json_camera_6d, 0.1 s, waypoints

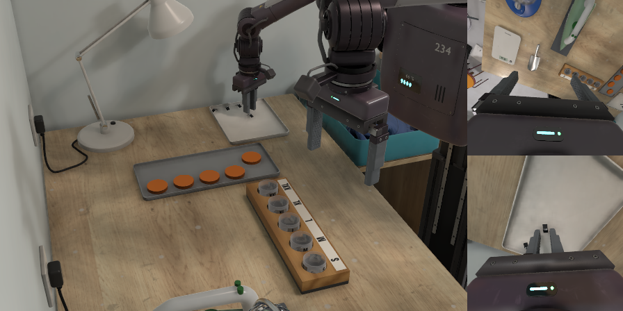R 51 -152 1995, 1 85 53, -66 41 -63, 19. L 160 4 935, 1 85 53, -59 -42 69, 110. Base. Camera 1774, -1 -84 -53
{"right": {"position": [0.051, -0.152, 1.995], "rotation": [0.749, 0.346, -0.565, -0.662, 0.407, -0.629], "gripper": 0.019}, "left": {"position": [0.160, 0.004, 0.935], "rotation": [-0.806, 0.323, -0.496, -0.592, -0.424, 0.685], "gripper": 0.110}, "base": [0.000, 0.000, 0.000]}

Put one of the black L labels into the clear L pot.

{"right": {"position": [0.051, -0.151, 1.994], "rotation": [0.749, 0.344, -0.567, -0.662, 0.410, -0.627], "gripper": 0.019}, "left": {"position": [0.160, 0.003, 0.935], "rotation": [-0.806, 0.322, -0.497, -0.592, -0.425, 0.685], "gripper": 0.110}, "base": [0.000, 0.000, 0.000]}
